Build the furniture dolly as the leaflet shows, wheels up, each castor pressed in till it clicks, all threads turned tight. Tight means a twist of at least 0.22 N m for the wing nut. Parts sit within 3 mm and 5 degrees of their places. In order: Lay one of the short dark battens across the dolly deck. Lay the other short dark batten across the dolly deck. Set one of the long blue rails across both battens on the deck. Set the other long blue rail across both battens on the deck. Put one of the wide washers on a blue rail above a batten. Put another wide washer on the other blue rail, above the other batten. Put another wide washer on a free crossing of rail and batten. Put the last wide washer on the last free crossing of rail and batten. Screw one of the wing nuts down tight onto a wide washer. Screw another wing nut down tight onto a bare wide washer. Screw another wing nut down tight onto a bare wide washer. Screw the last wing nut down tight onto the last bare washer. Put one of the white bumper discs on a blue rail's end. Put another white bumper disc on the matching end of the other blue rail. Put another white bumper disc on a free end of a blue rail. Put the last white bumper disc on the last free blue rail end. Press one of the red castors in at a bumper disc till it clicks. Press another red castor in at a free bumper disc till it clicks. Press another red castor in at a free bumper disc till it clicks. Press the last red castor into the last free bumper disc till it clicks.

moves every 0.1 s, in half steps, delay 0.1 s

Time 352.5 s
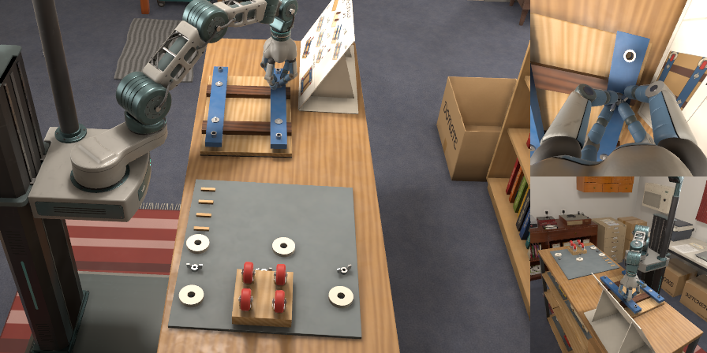C542 R521812711500600500583500445026t500476657i528500658m500521656r473500658e468734663

Rt500496501m500507501r497500500
Ri501500500m500501500r499500500
Rt500501500
hold
Rm500499500
Ri499500500
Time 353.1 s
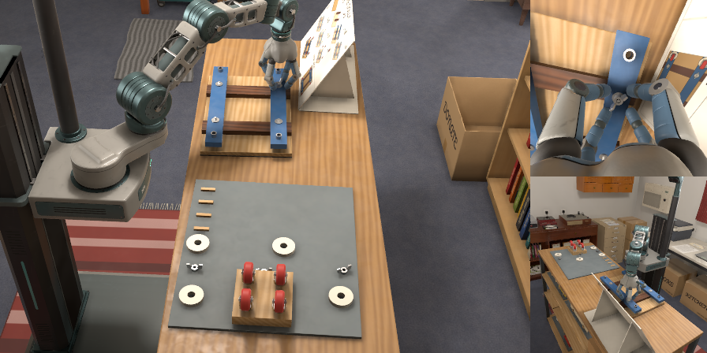C542 R521811711499600500584500445042t500470657i531500657m500531657r469500657e468734663

hold
R500502500500498500500
R500502500500490500500
R500502500500476500500
R498502499500454500500
R498502499500434500500
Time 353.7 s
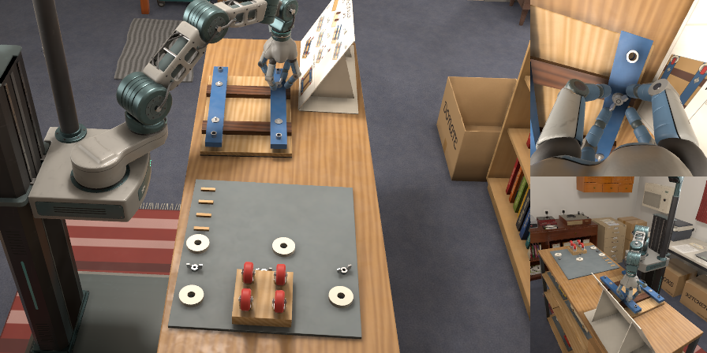C542 R521811711499600500590500457042t500470657i530500657m500531657r469500657e469734663

R499502502500424500500
R500502500500426500500
R500504500500444500500
R500502500500466500500
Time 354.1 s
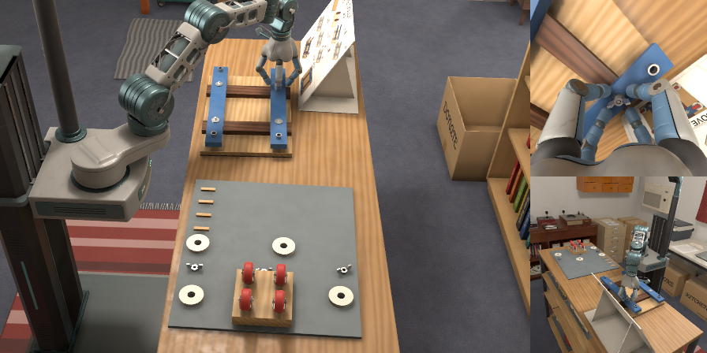C542 R520812711500600500600500508042t500470657i530500657m500531657r469500657e470734662

R499502502500484500500
hold
hold
Rt500505500i496500500m500495500r505500500
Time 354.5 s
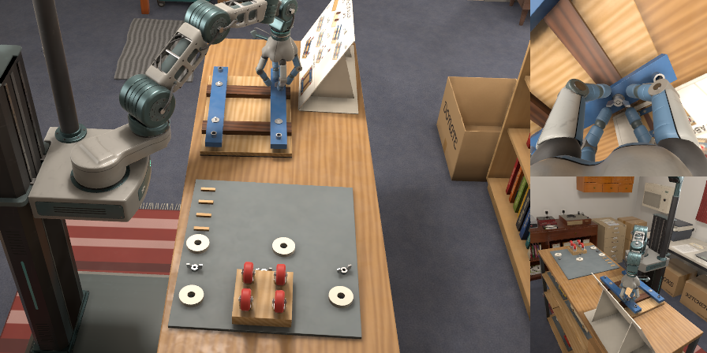C542 R520812711500600500598500519042t500470657i530500657m500531657r469500657e470735662

hold
Rt500505500i495500500m500495500r505500500
Rt500505500i495500500m500495500r505500500
Rt500505500i495500500m500495500r505500500
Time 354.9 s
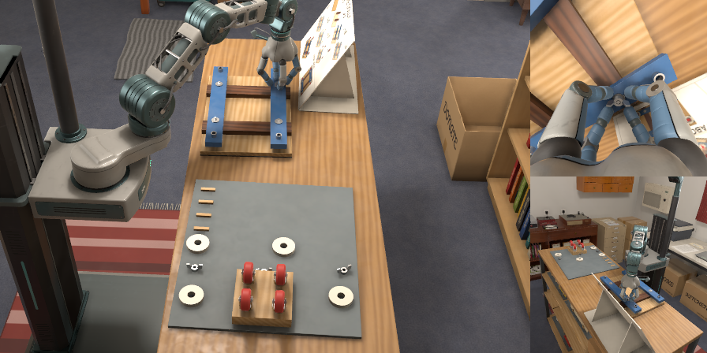C542 R520812711500600500598500518030t500476657i525500657m500525657r475500657e470735662

Rt500505500i495500500m500495500r505500500
Rt500505500i495500500m500495500r505500500
Rt500505500i495500500m500495500r505500500
Rt500505500i495500500m500495500r505500500
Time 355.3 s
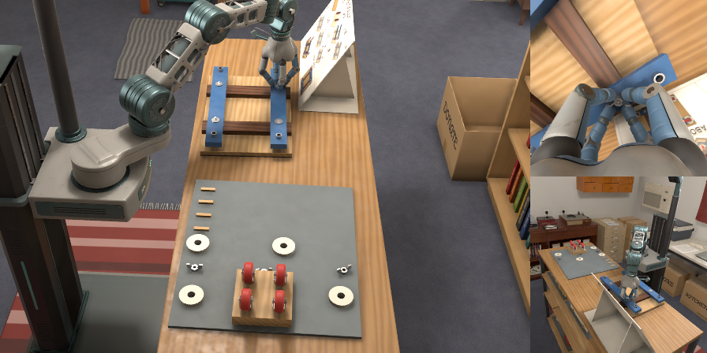C542 R520812711500600500598500518018t500482658i519500657m500519657r481500657e470735662

Rt500505500i495500500m500495500r505500500
Rt500501500i495500500m500495500r501500500
Ri495500500m500500499
Rt500504498i497500498m500495497r505500497
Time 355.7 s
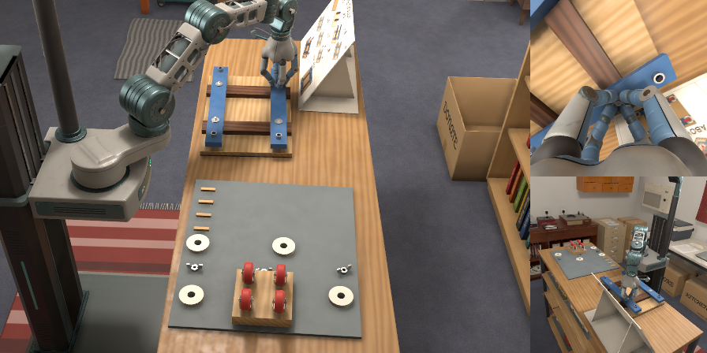C542 R520811711500600500598500518014t500484658i515500658m500517658r482500658e470735662

Rt500509496i492500495m500489495r512500495
Rt500509496i490500494m500487494r513500494
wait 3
Rt500508496r512500494
Ri490500495m500487494
R501504498500502500500r513500494
R501504498500514500500m500487493
R501504498500530500500t500509496i489500494m500486493r514500493
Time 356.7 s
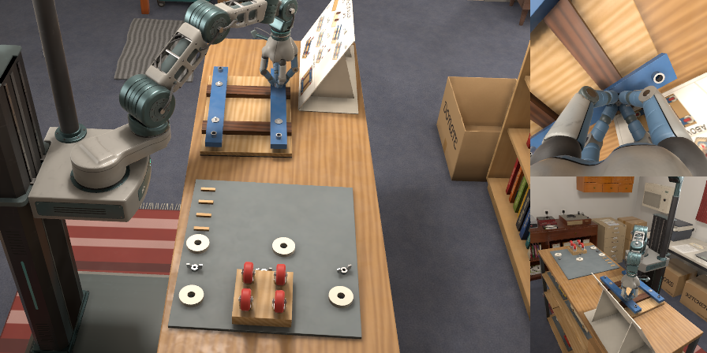C542 R520811711500600500599500514011t500486657i514500657m500515658r484500657e470735662

R500504500500558500500t500510495i487500493m499485492r515500492
R500504500500584500500
R498504499500596500500
R498504499500596500500t500506497i489500494m499492496r512500494
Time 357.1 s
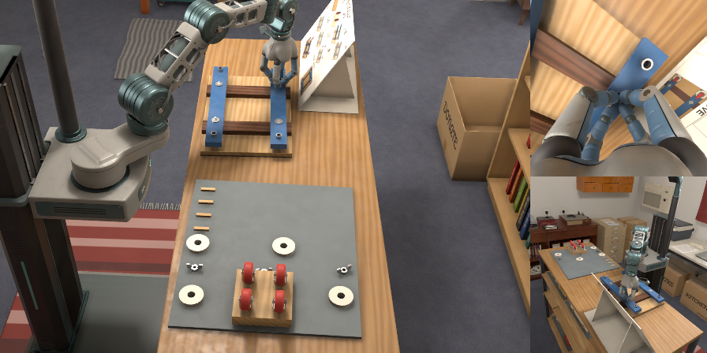C542 R521811711500600500593500464006t500487657i515500657m500512656r483500658e469734663

R498506499498576499500t500503499i492500496m499497499r509500496
R498508499498556499500t500501500m500499500
R500508500500542500500t500501500i487500494m500497499r515500494
Rt500502499i486500494m500493497r522500491
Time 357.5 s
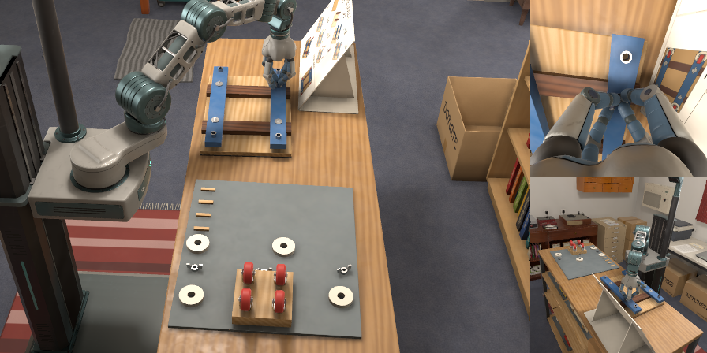C542 R520811712501600500575499434003t500491655i518500659m500513656r474500661e467734664

R503510495t500503499i485500493m500491496r523500490
Rt500503498i484500491m500489495r524500488
R504510493i483500491m500488495r526500488
Rt500502498i482500490m500487494r527500487
Rt500501499
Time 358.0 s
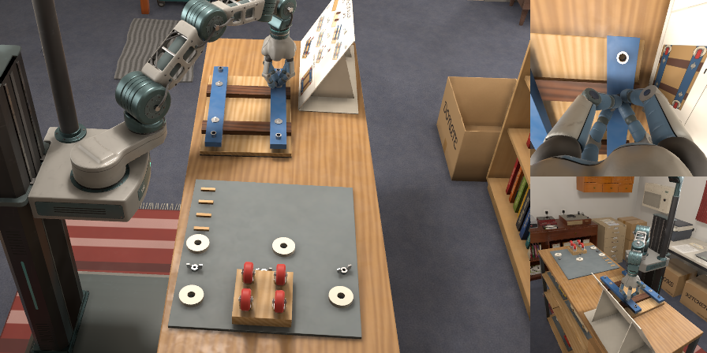C542 R520811712501600500574499432000t500495652i517500659m500513655r474500661e467734664

hold
R504510493
hold
Rt500499501i484500491m500489495r525500488
Rt500491503i493500495m500498498r516500492
R504508493t500482504i504500498m500508501r504500495
R504508493t500481504i509500499m500513502r500500496
Ri509500500m500514504
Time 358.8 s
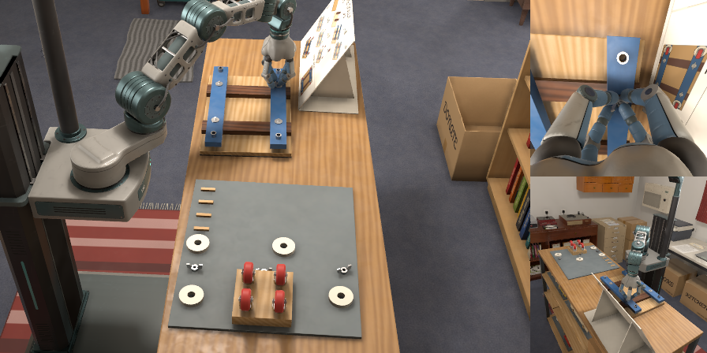C542 R520811712500600500573500432017t500479656i520500657m500515654r473500659e467734664

Ri509500501m500516505r501500498
Ri507500500r501500498
Rm500502500
Ri499500500m500498500
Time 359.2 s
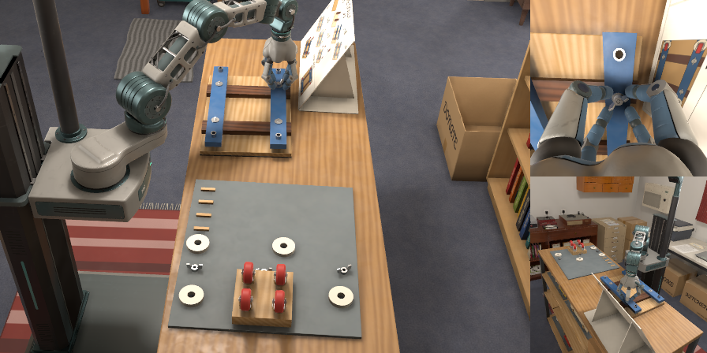C542 R521811711500600500572500430036t500474658i530500657m500529658r473500657e468734663

R499502502m500497499
Ri497500500
Rr502500500
hold
R497494501r503500500
R498480499
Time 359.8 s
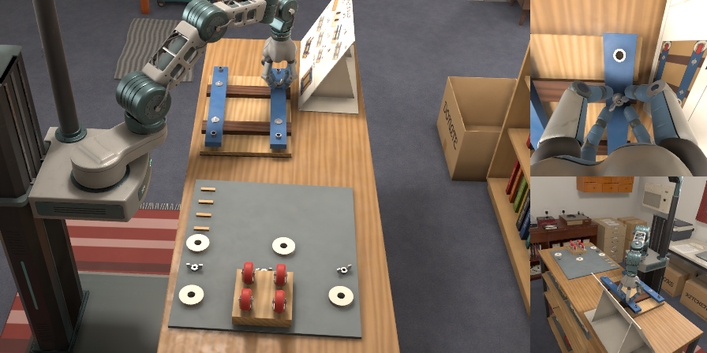C542 R520811711500600500572500430034t500474658i528500658m500527657r472500657e468734663

R501462498i498500500
R501446498r504500499
R501444498i499500500r501500500
R498452499r499500500
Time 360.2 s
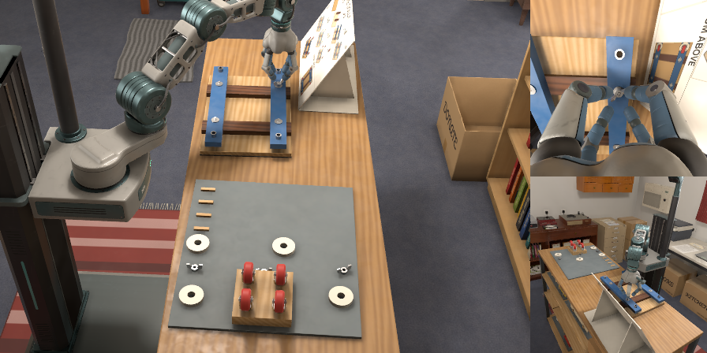C542 R520800711500600500572500430034t500474658i526500658m500527657r475500657e467733662

R499468497
R501486498
hold
hold
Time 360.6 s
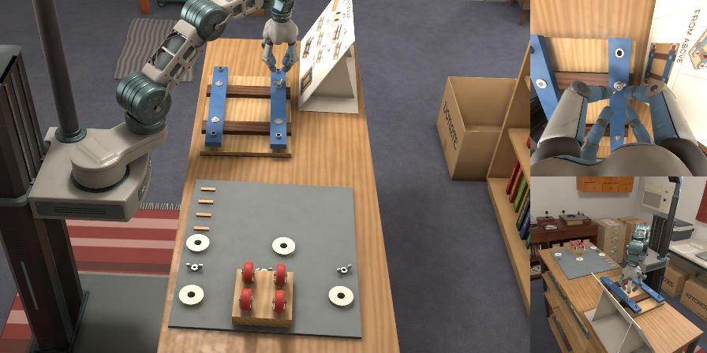C542 R520796711500600500572500430034t500474658i526500658m500527657r474500657e467733662

R498502499
hold
hold
hold
B497500500
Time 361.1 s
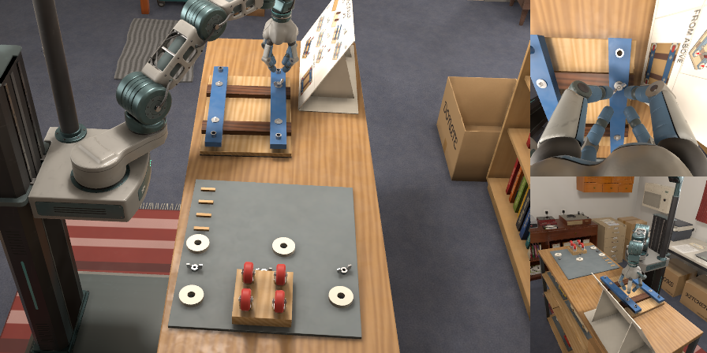C542 R520796711500600500572500430034t500474658i526500658m500527657r474500657e467732662

B488500500
B474500500
B461500500
B450500500
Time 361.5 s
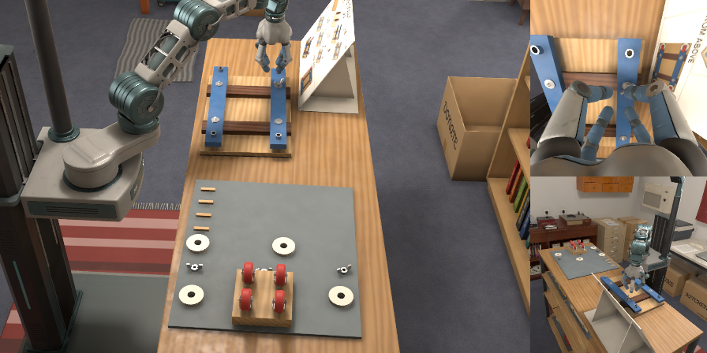C542 R510796711500600500572500430034t500474658i526500658m500527657r474500657e457733663

B444500500
B441500500
B443500500
B448500499
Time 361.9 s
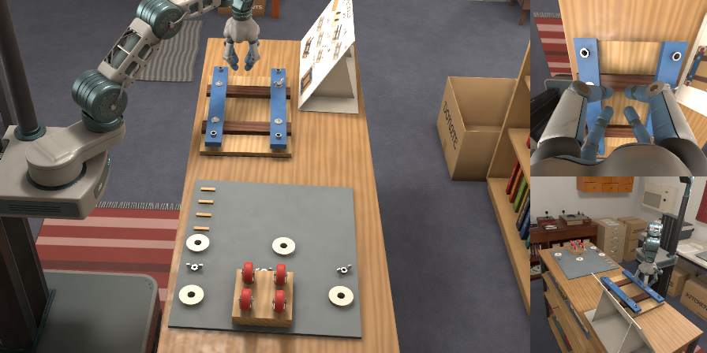C542 R484796712500600500572500430034t500474658i526500658m500527657r474500657e431733664

B456500499
B468500499
B482500500
B495500498
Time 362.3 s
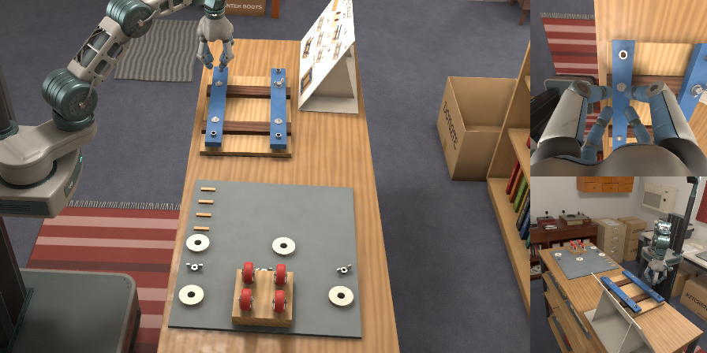C542 R470796713500600500572500430034t500474658i526500658m500527657r474500657e417732664

B501500492
B501500481
R499502497 B500500469
B500500459
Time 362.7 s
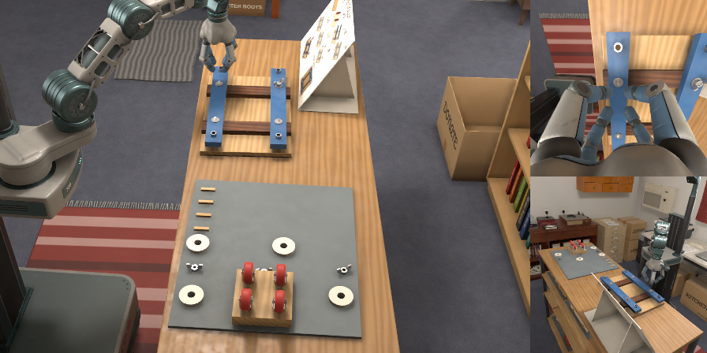C542 R476796705500600500568500427034t500474658i526500658m500527657r474500657e420732660

R502502497 B500500451
R502502497 B500500444
R502502497500502500500 B500500437
B500500431
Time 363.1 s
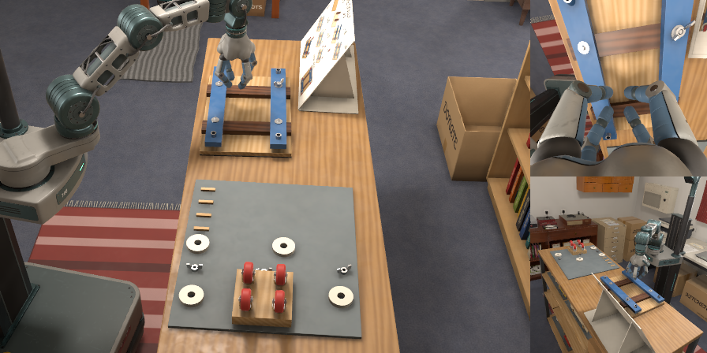C542 R492796679500600500554500416034t500474658i526500658m500527657r474500657e429733644

B500500426
B500500423
B500500422
R498502499 B500500421
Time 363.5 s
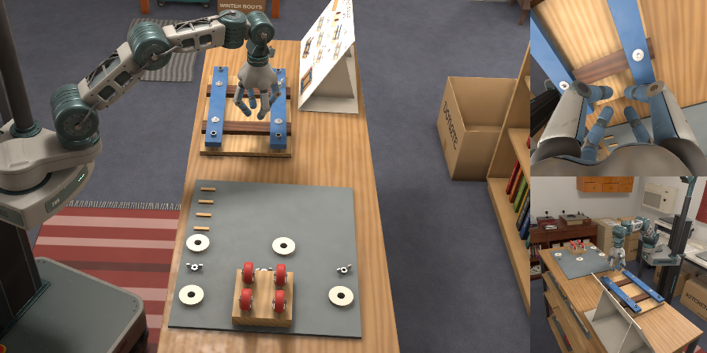C542 R506796640500600500533500406034t500474658i526500658m500527657r474500657e437733621

B500500422
B500500425
B500500430
B500500436
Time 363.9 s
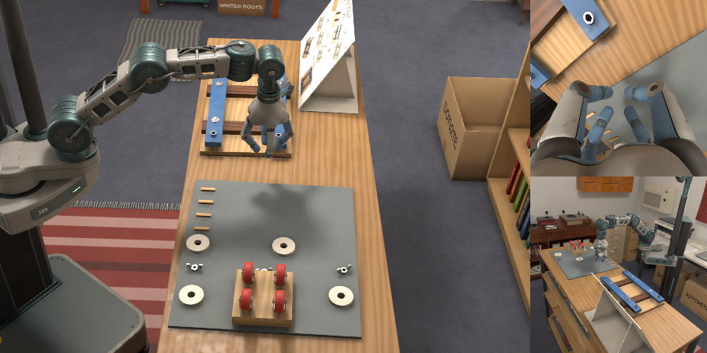C542 R511796600500600500510500401034t500474658i526500658m500527657r474500657e439733597

B500500442
B500500450
R499502502 B500500458
B500500468
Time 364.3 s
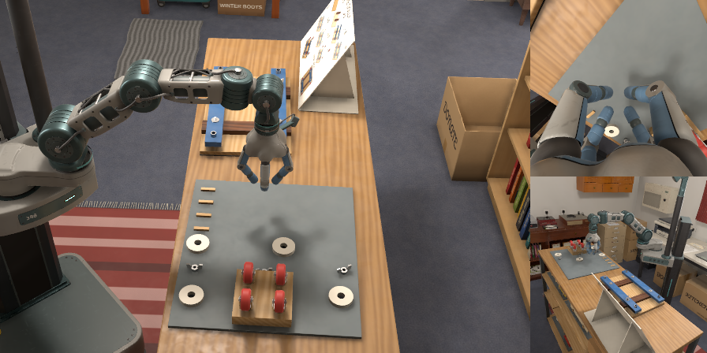C542 R508796572500600500494500400034t500474658i526500658m500527657r474500657e437733580

R500502504 B500500478
B500500489
R500502504500498500500 B501500500
B504500510
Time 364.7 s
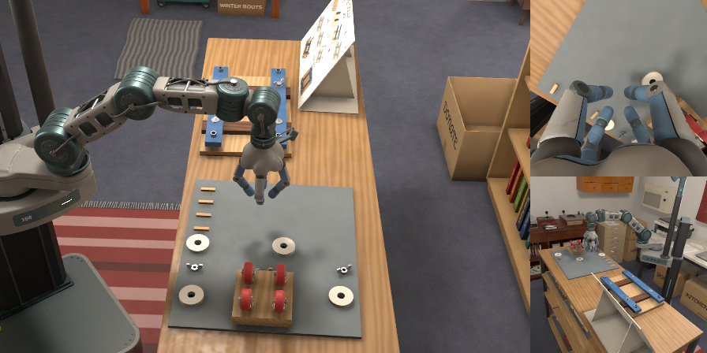C542 R507796565500600500491500400034t500474658i526500658m500527657r474500657e436733576

R500502500 B509500521
R500502500 B514500532
B518501542
R501502503 B522501550
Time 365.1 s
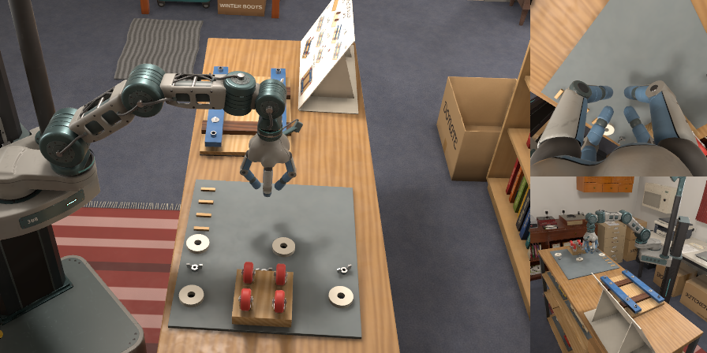C542 R513796576500600500500500400034t500474658i526500658m500527657r474500657e441733580

B525501556
B528502562
B531502569
R498502503 B534502573
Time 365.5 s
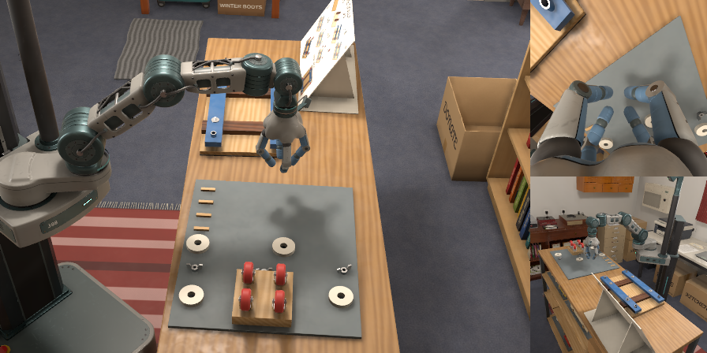C542 R523796602500600500519500402034t500474658i526500658m500527657r474500657e451733593

B535502576
B535503579
B535503579
R499502502 B535503576
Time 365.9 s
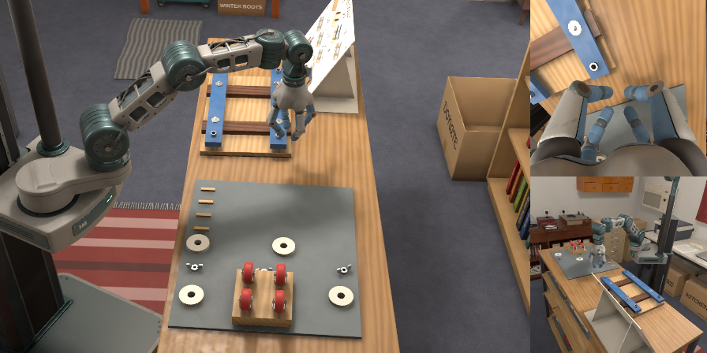C542 R527796637500600500542500409034t500474658i526500658m500527657r474500657e460733610

B534502572
B532502569
B529502565
R498502499 B526502559
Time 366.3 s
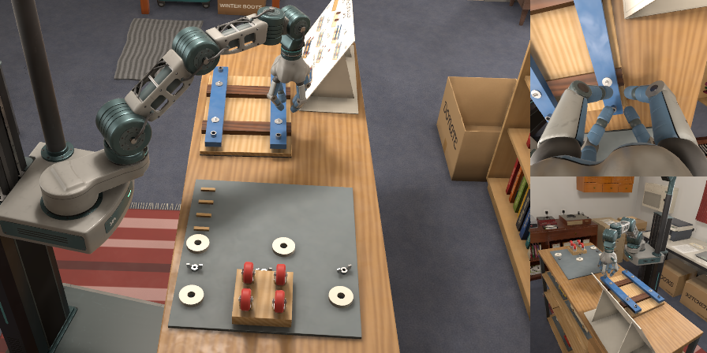C542 R525796667500600500561500420034t500474658i526500658m500527657r474500657e465733627

B523502550
B519501541
R501502498 B515501532
B511501523
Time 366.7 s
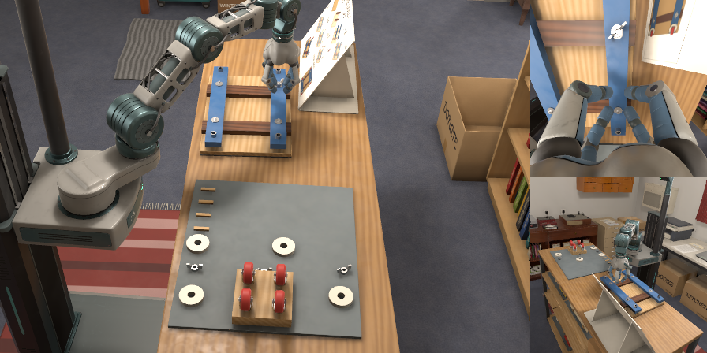C542 R520796685500600500571500429034t500474658i526500658m500527657r474500657e466733637

R499502497 B506501514
R500502496
hold
hold
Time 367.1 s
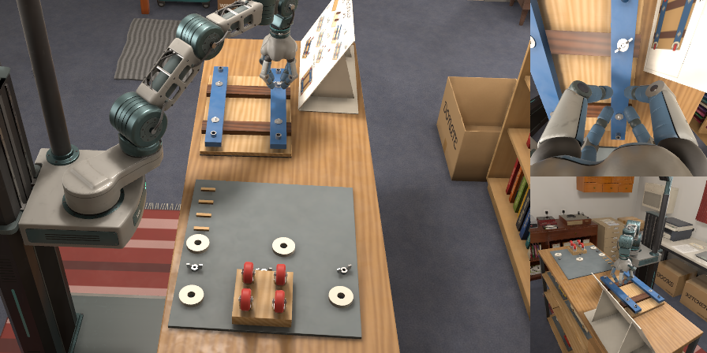C542 R519796688500600500572500431034t500474658i526500658m500527657r474500657e466733639

hold
R504504483500498500500t500490500i510500500m500509500r490500500 B500500500
R509504460m500510500
R518506424500496500500t500492500
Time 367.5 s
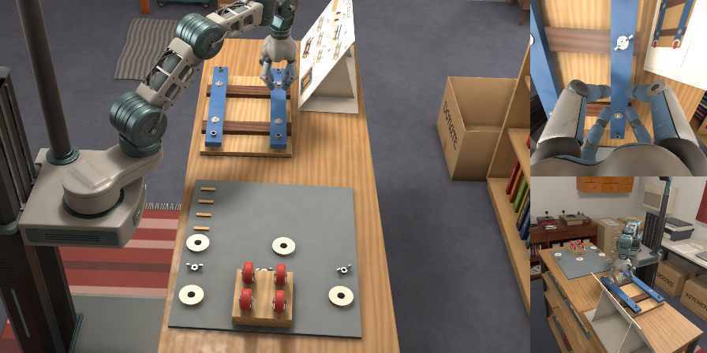C542 R520796684500600500573500432047t500466658i533500658m500533657r467500657e466730636

R525510395500492500500i504500500
R529512376500490500500
R531512370500490500500
R532512368500490500500
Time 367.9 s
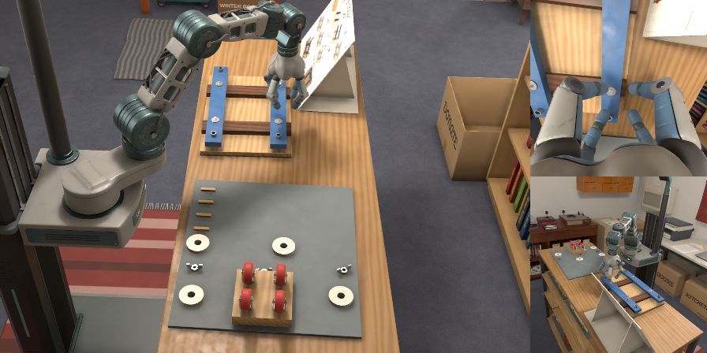C542 R526798660500600500577500437054t500464658i536500658m500536657r464500657e466721622

R531510366499490502500
R531512366499490502500
R532512368500490500500
R532512368500490500500
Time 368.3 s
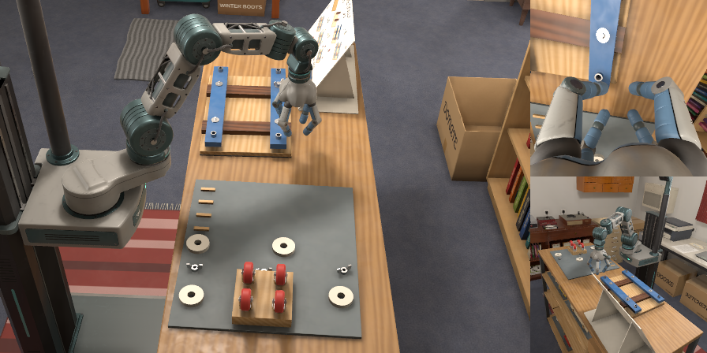C542 R533800631500600500582500443054t500464658i536500658m500537657r464500657e468717606

R532510368500490500500
R532510368499490502500
R532508368498490499500
R532508368498490499500
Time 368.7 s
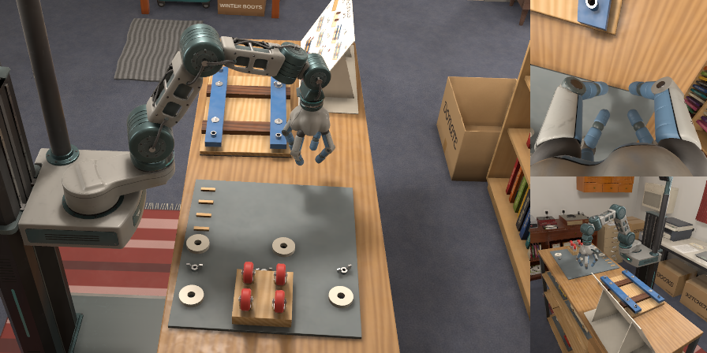C542 R540802603500600500586500449054t500464658i536500658m500537657r464500657e472716593

R532506368500492500500
R533506367500492500500
R533506367500490500500
R532508368500490500500
